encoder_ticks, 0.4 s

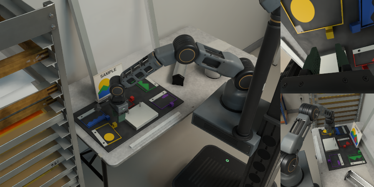R joints -45 56 72 0 52 -29, 457 403 77, 0 -1 -100, 96 -26 0, 36. Torso joints 477. Base. Camera -363 1212 1206, 49 -58 -65, -76 -65 1
1531,2688,2867,2045,2643,1717,36,477,0,0,2048

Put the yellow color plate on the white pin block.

1530,2696,2851,2045,2649,1716,36,477,0,0,2048
